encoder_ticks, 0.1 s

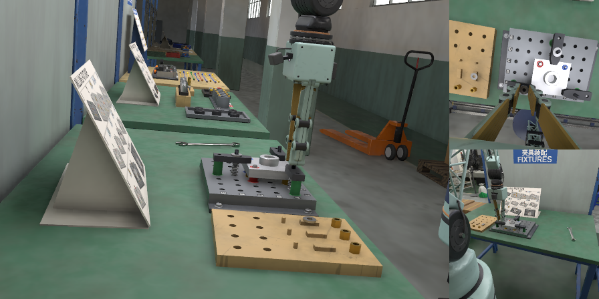R joints -17 36 120 0 24 17, 649 190 107, 0 0 -100, 0 -100 0, 25. Torso joints 161. Camera 944 1317 351, -12 -97 -22, -99 10 10
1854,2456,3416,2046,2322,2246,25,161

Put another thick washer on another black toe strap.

1854,2460,3417,2046,2316,2246,21,161
